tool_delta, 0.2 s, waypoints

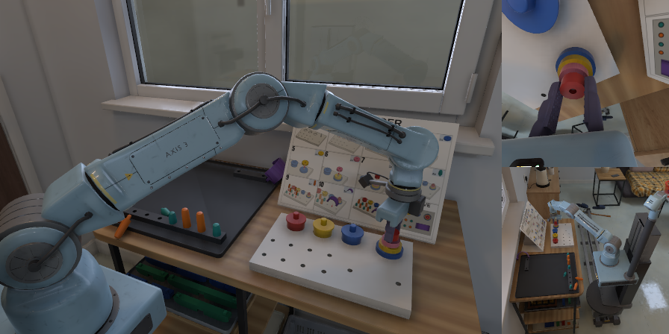R 309 452 588, 0 100 0, 68 0 73, 29. Base. Camera 532, -1 44 90, 100 3 0

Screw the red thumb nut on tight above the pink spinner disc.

R492499501500500555473 B500500500
